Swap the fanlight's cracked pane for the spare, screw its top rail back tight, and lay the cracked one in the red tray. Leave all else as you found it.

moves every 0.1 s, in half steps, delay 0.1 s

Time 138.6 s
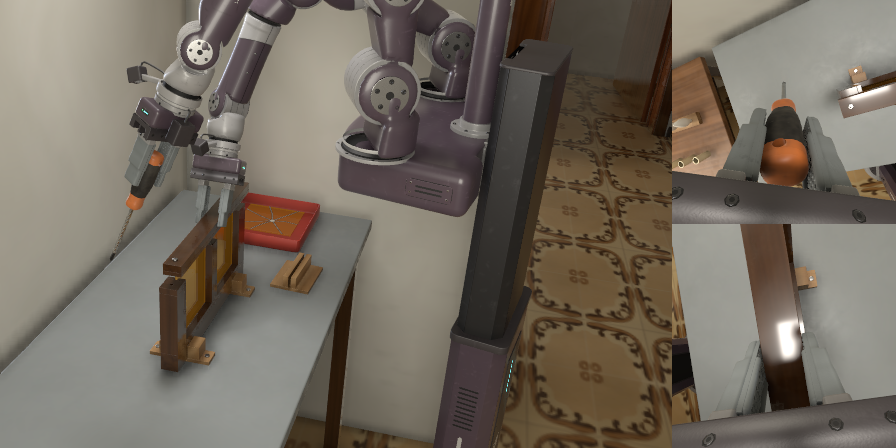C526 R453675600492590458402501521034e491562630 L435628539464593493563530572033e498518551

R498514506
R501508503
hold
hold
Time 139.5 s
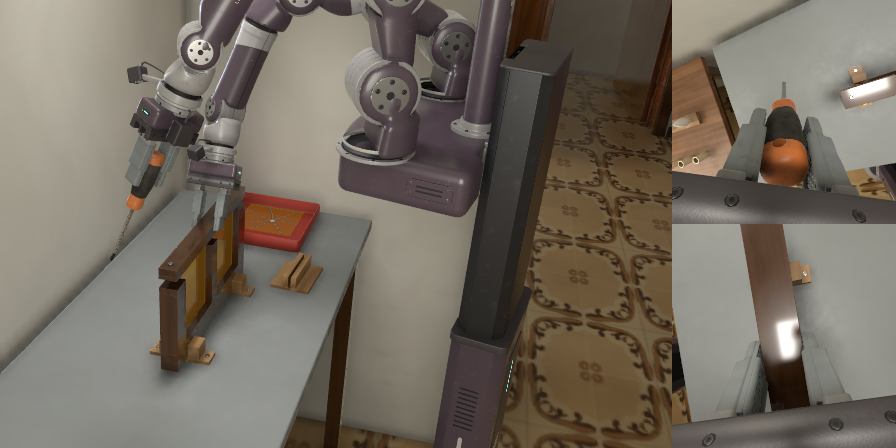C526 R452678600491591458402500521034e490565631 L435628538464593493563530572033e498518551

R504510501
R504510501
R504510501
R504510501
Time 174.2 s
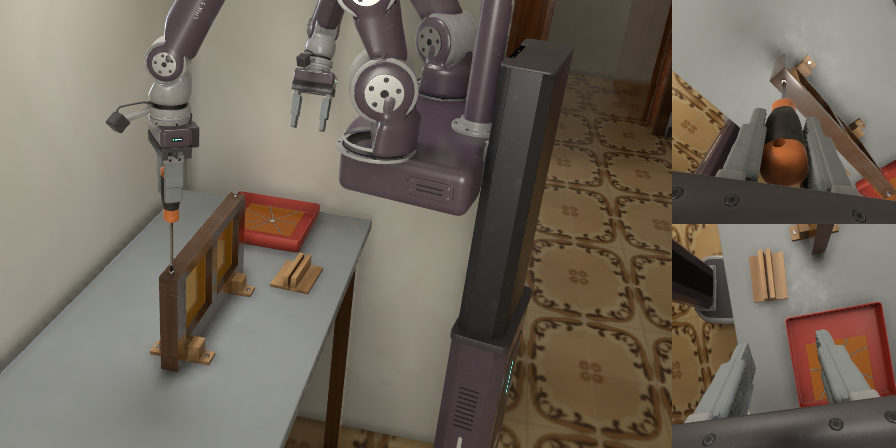C526 R498655692491591459402500521057e524542692 L443641557500600500468500595033e482526557

L503502499500504500500
hold
hold
L503496499500476500500
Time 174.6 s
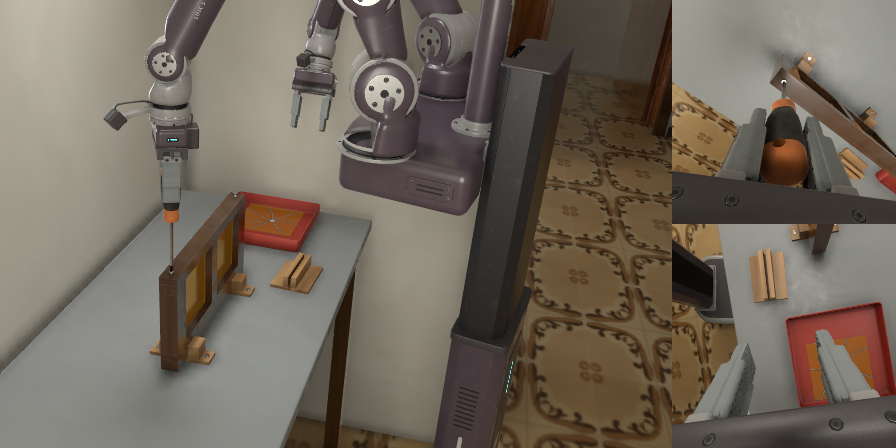C526 R498655692491591459402500521057e524542692 L442641557500600500472500596033e482526557

L503490499500448500500
L503490499502416501500
L503494499502392501500
L504498499500382500500
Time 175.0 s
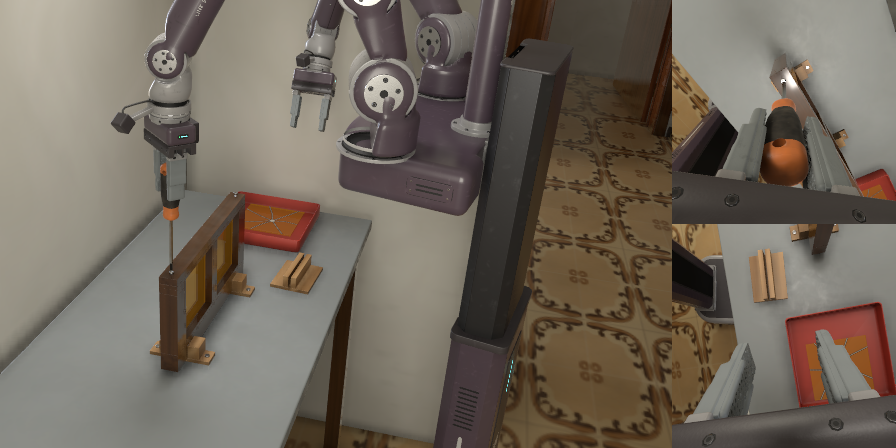C526 R498655692491591459402500521057e524542692 L443640557499600500425499567033e483526556

L504498499500380500500
L503498499500380500500
L503498499501378498500
L503498499501380498500
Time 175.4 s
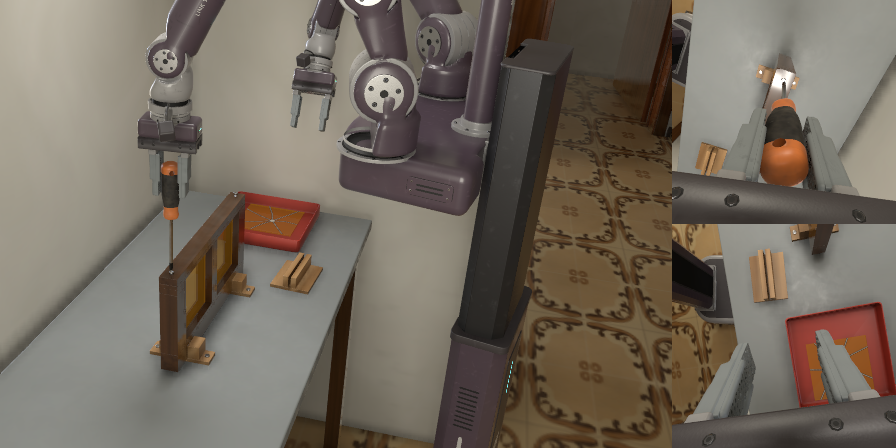C526 R498655692491591459402500521057e524542692 L443640557500600500401500485033e483526557

L503498499500380500500
L503498499500380500500
L502498501500380500500
L502498501500378500500
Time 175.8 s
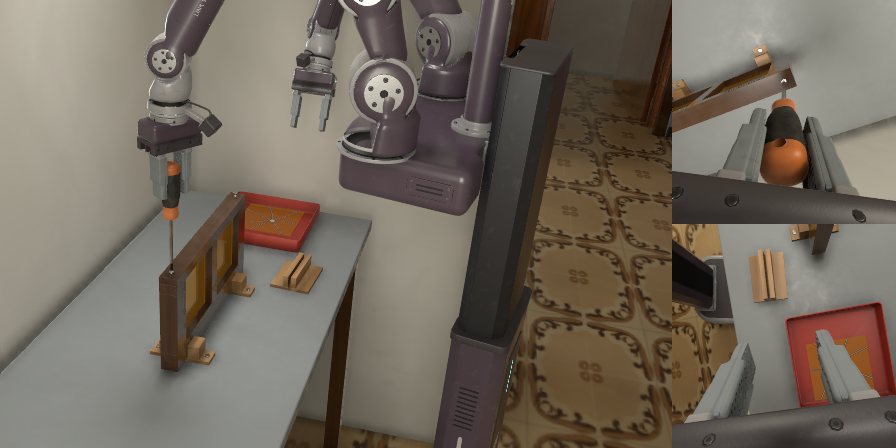C526 R498655692491591459402500521057e524542692 L443640557501600499458500409033e483526557

L502498501502378501500
L503498499502378501500
L501498498500380500500
L501498498500380500500
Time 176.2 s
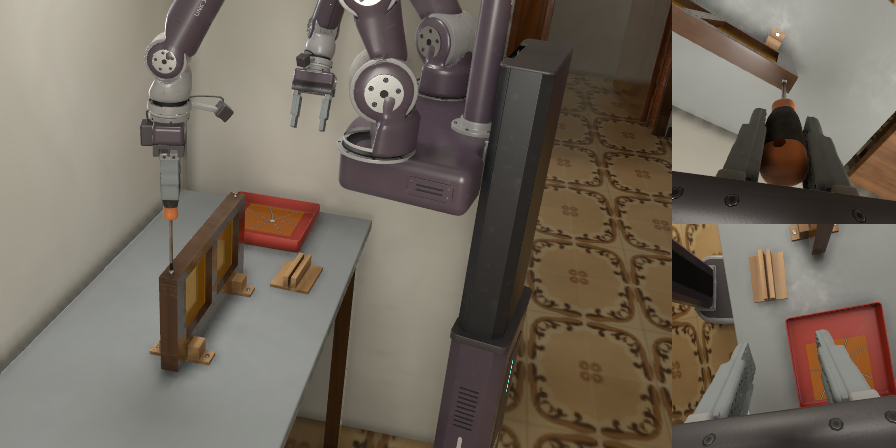C526 R498655692491591459402500521057e524542692 L443640557501600500533500406033e483526557

L502498501500378500500
L502498501500378500500
L501498498500380500500
L501498498499380502500
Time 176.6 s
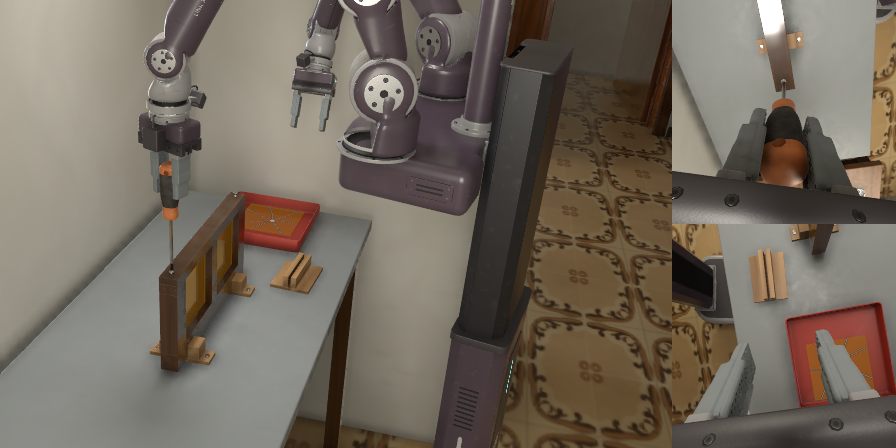C526 R498655692491591459402500521057e524542692 L443640557501600500597499476033e482526557

L503498499499382502500
L503502499500394500500
L501504498502418501500
L501506498500472500500
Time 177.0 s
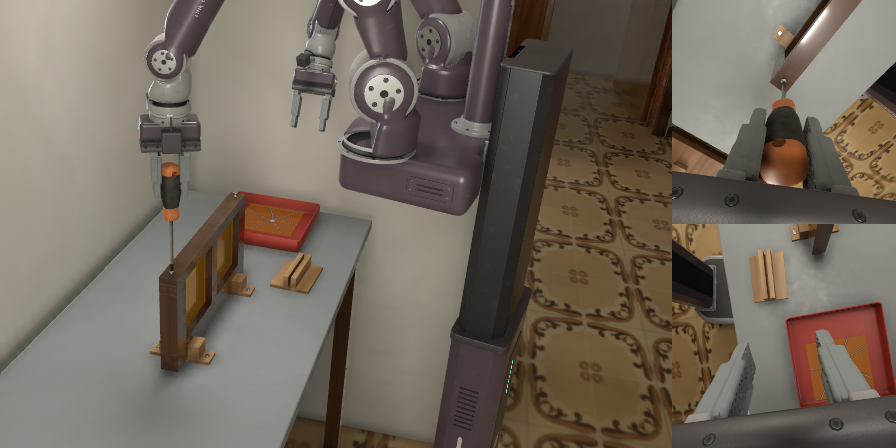C526 R498655692491591459402500521057e524542692 L443641557500600500592500539033e482526557

L503506499500528500500
L503504499499572502500
L503502499499598502500
L503502499500610500500
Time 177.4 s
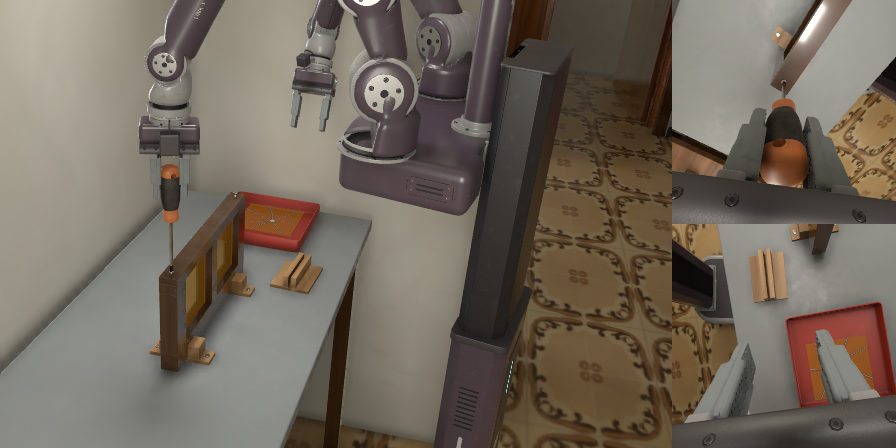C526 R498655692491591459402500521057e524542692 L443641557500600500600500498033e482526557

L501502498498612499500
L501502498498612499500
L503502499500612500500
L503502497499612502500
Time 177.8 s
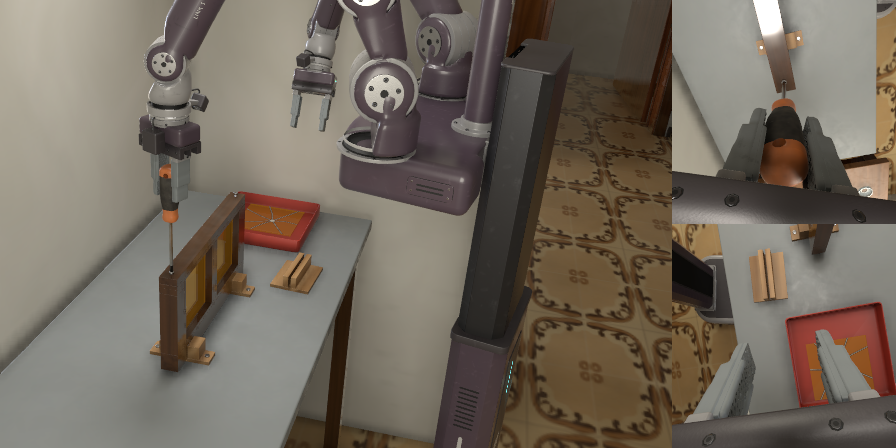C526 R498655692491591459402500521057e524542692 L443641557501600500569500427033e482527557

L503502497499612502500
L501502498500612500500
L501502498498612499500
L501502498500612500500
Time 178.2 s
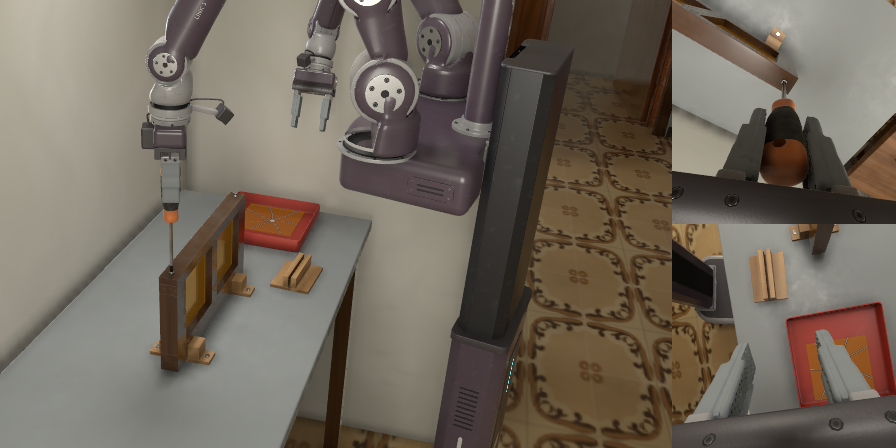C526 R498655692491591459402500521057e524542692 L443641557501600500495500400033e482527557

L501502498499612502500
L501502498499614502500
L501502498499614502500
L501502498500612500500
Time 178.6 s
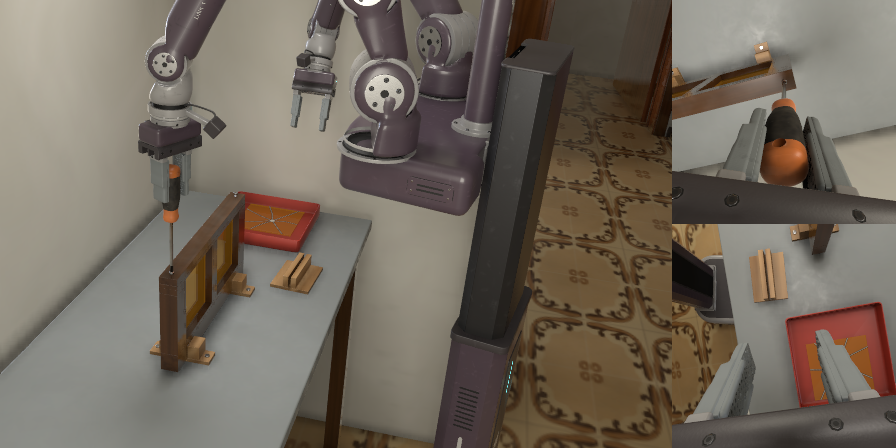C526 R498655692491591459402500521057e524542692 L443642557500600500425500434033e482526557

L501502498500612500500
L501502498500612500500
L503502499500612500500
L503502499499612502500
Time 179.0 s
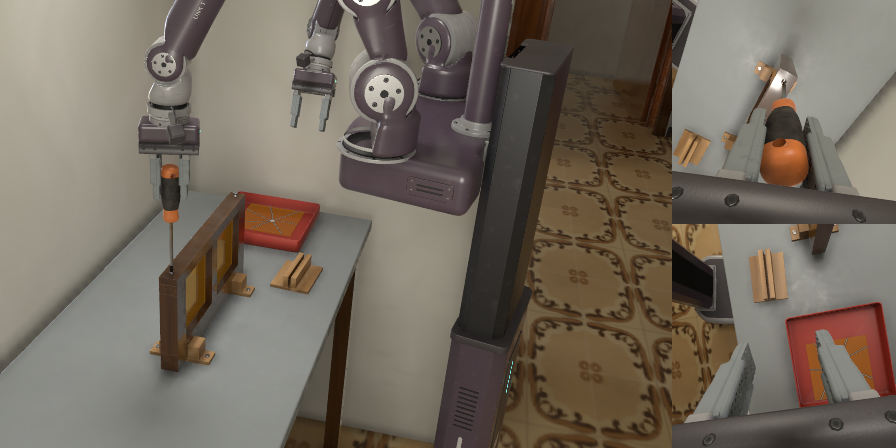C526 R498655692491591459402500521057e524542692 L443642557500600499400500508033e482527557

L503502499500612500500
L501502498500600500500
L501502498500584500500
L503502499500552500500
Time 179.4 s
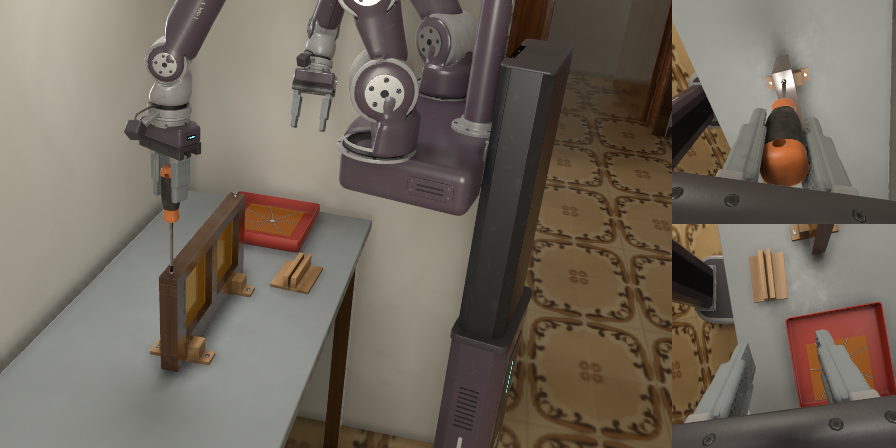C526 R498655692491591459402500521057e524542692 L443642556500600500428500569033e482526557

L503502499500524500500
hold
hold
L503500499500494500500
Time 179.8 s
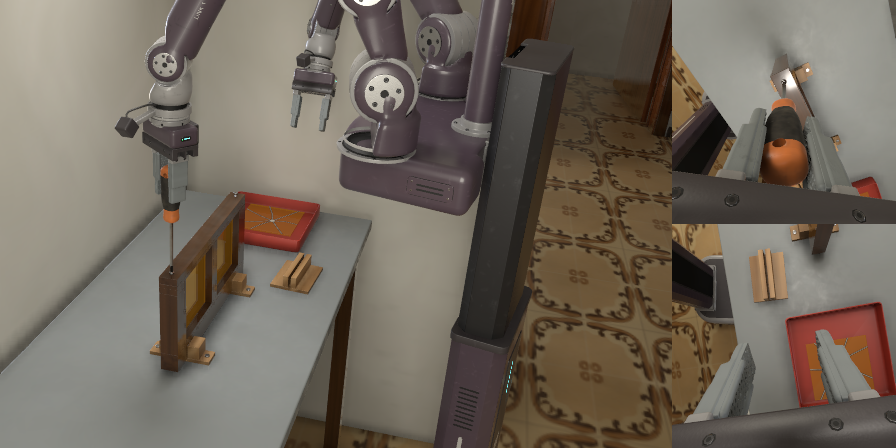C526 R498655692491591459402500521057e524542692 L443642557500600500434500575033e482526557

L503494499500484500500
L503478499500486500500
L502464501500492500500
L505472510500486500500
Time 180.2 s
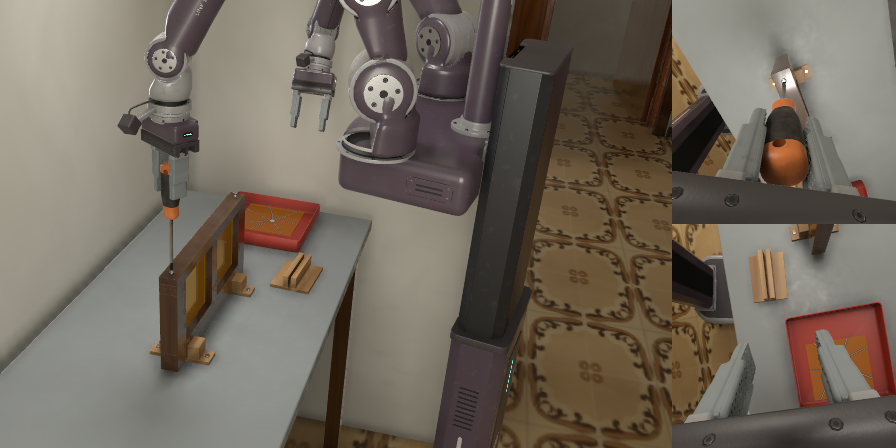C526 R498655692491591459402500521057e524542692 L442638557500600500427500569033e485524557

L509488522500474500500
L510496544502452501500
L514496564502428501500
L518496581502410501500
